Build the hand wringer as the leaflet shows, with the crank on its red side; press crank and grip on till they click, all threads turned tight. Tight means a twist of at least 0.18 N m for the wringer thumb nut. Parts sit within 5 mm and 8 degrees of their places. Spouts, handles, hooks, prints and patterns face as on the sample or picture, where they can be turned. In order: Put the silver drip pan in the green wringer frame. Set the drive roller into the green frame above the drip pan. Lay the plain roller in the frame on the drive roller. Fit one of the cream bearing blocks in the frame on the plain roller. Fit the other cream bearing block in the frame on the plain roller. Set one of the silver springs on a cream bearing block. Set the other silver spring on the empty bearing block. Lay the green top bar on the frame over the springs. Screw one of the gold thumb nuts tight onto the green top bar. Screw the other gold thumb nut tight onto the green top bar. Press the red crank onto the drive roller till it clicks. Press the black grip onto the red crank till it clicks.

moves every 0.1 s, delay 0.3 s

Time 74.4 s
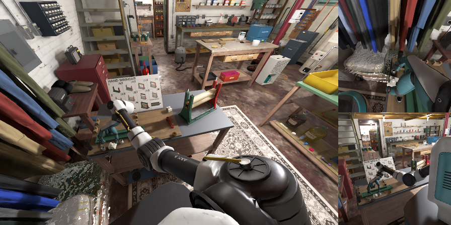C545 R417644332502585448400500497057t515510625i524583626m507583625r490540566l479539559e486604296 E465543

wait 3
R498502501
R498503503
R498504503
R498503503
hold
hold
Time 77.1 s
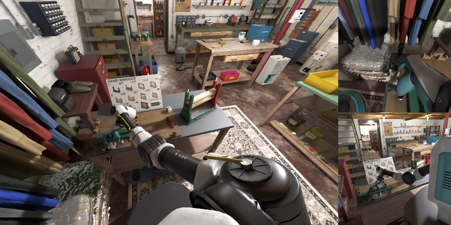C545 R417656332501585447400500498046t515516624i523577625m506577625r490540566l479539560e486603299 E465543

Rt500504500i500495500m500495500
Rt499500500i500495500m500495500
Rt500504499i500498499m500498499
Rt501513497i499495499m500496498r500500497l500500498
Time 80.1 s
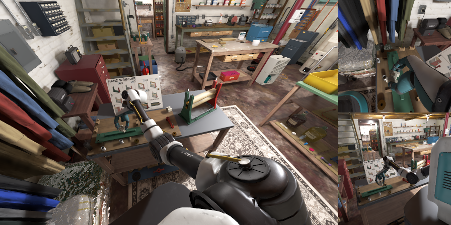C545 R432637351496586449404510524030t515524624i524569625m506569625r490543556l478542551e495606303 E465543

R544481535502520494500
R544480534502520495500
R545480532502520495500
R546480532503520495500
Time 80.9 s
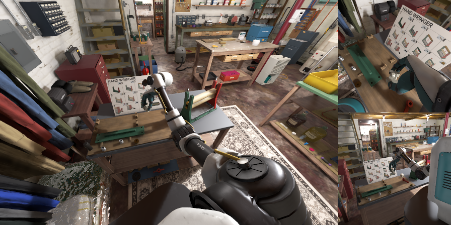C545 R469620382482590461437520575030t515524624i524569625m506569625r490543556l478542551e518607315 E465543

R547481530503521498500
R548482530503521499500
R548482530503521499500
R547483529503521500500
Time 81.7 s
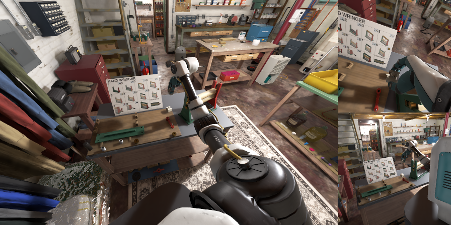C545 R507604407469593483489514598030t515524624i524569625m506569625r490543556l478542551e542598324 E465543

R550483524504521501500
R551483522504521501500m500490497
R552483520504521500500
R552484517504520499500
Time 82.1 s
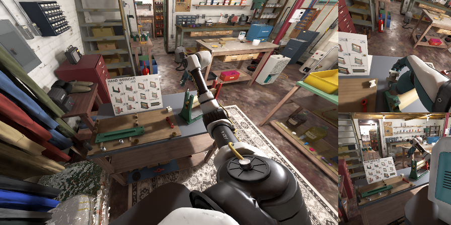C545 R525598417464593494514511598030t515524624i524569625m506569625r490543556l478542551e551591326 E465543

R552485513504520499500
R553486511504521499500
R554487509504521499500
R554491508505521500500
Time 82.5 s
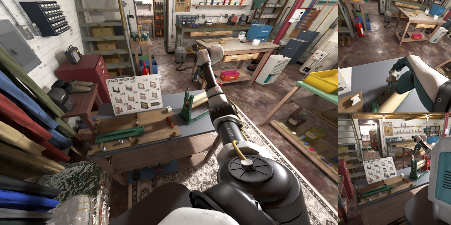C545 R548590427464593511544506590030t515524624i524569625m506569625r490543556l478542551e557585328 E465543

R555498507506520502500
R556505508508519503500
R553513507509517505500
R544518506509514506500
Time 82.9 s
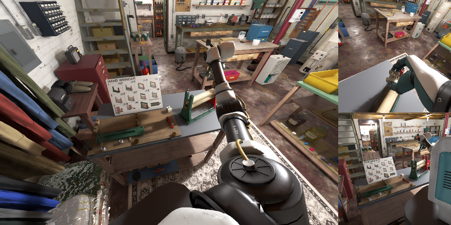C545 R571585432469591527568501574030t515524624i524569625m506569625r490543556l478542551e562580328 E465543

R527521504506508505500
R511520501503503502500
R501513499501501500500
hold
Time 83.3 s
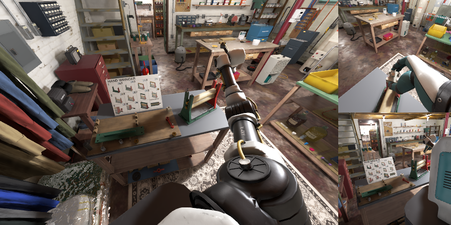C545 R589589436470586542581500559030t515524624i524569625m506569625r490543556l478542551e571578325 E465543

hold
hold
hold
hold
hold
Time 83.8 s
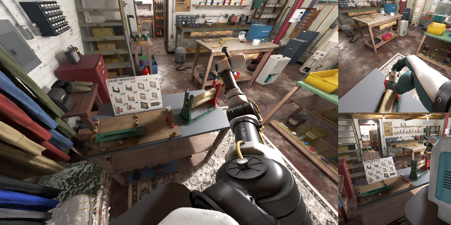C545 R593594437470584545583500556030t515524624i524569625m506569625r490543556l478542551e573580323 E465543

R496504498499501500500
R495508498
R496512498499501500500
R498513498
R498514498t503521494i498488497
R498514498
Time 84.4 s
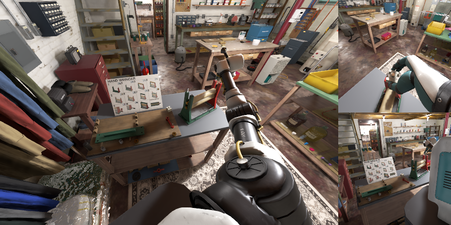C545 R592595437470584544583500556030t515524624i524569625m506569625r490543556l478542551e572580324 E465543

R498515498
R498517499
R497520499
R497522499
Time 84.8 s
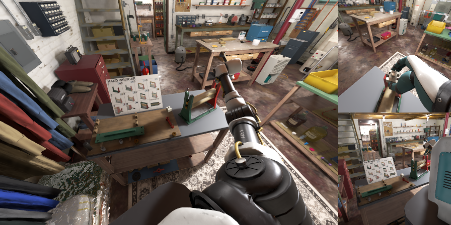C545 R592600437470585544583500555030t515524624i523569625m506569625r490543556l478542551e572582323 E465543

R498523499
R498521499
R498517499
R497512499
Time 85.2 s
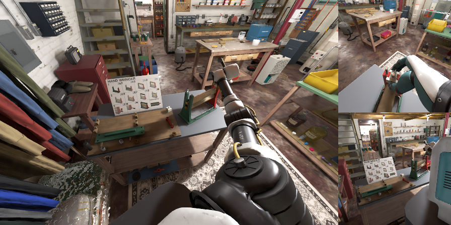C545 R592608437470585544583500556030t515524624i523569625m506569625r490543556l478542551e572585322 E465543

hold
R497503499
hold
hold
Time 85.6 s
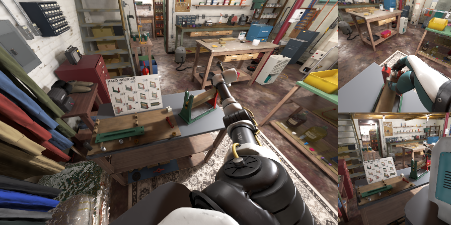C545 R592614437470585544583500556030t515524624i523569625m506569625r490543556l478542551e571587321 E465543

hold
Rt501511498i500494499m500495499
Rt500501500i500500501m500499500
Rt500498500i500502500m500502500
Rt500496500i500504500m500504500
Rt500494500i500507499m500507500r500499502l500499501
Rm500506500r500497503l501497503
Rr500498506l501498505
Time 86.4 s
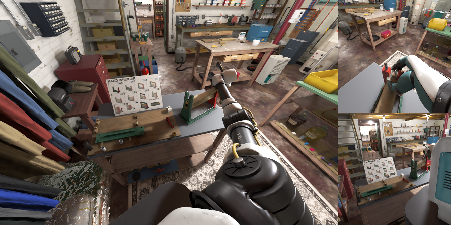C545 R592614437470585544583500556034t514522624i523571626m506571625r490543556l478542551e571587321 E465543

Rm500501500r500499504
R499494497r500500503l500500502
R499486498t501500500r500500502l500500502
R498475498i501500500r500500502
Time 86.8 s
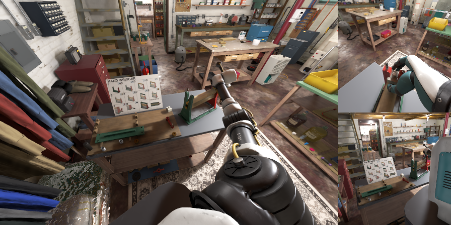C545 R592615437470585544583500556046t514517624i523577625m506578625r490540560l479539555e571587321 E465543

R498467498r500500502
R498460496499499498500r500500502l500500502
R498456494496496494500r500500502
R493458492494493491500r500500502
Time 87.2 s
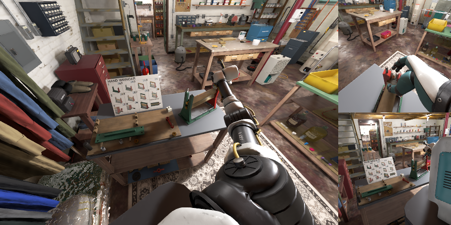C545 R592610437470585544583500555046t515516624i523577625m506578625r490540563l478539557e572585321 E465543

R486464491492490489500l501500501
R477475493492487488500
R469486497493484487500
R463496500494483488500
